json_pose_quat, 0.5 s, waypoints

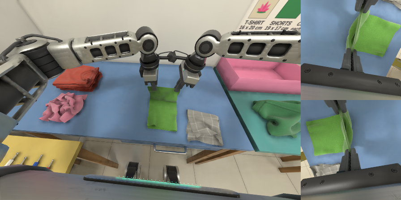R 453 -89 898, 6 22 -97, 100 1 6, 4. L 452 16 898, 6 -15 -99, -100 0 -6, 3. Base. Head 5 52. Camera 115 6 1232, 61 5 -79, 9 -100 0
{"right": {"position": [0.453, -0.089, 0.898], "rotation": [0.059, -0.697, -0.708, -0.100], "gripper": 0.004}, "left": {"position": [0.452, 0.016, 0.898], "rotation": [0.032, 0.703, -0.707, 0.075], "gripper": 0.003}, "base": [0.000, 0.000, 0.000], "head": [0.086, 0.908]}

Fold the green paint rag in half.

{"right": {"position": [0.381, -0.091, 0.885], "rotation": [0.033, -0.693, -0.709, -0.123], "gripper": 0.000}, "left": {"position": [0.380, 0.017, 0.885], "rotation": [0.005, 0.702, -0.706, 0.096], "gripper": 0.001}, "base": [0.001, 0.000, 0.000]}
